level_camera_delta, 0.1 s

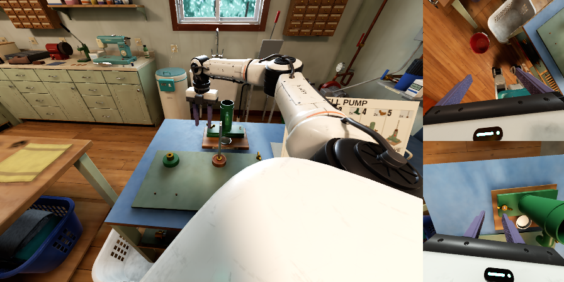R -39 409 611, 0 100 0, 96 0 -29, 50. L -310 206 -60, 0 100 0, 57 0 82, 128. Base. Head -55 40. Camera 494, 0 64 76, 100 0 0

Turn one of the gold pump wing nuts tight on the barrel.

R491506509500500500500 L500500500 B500500500
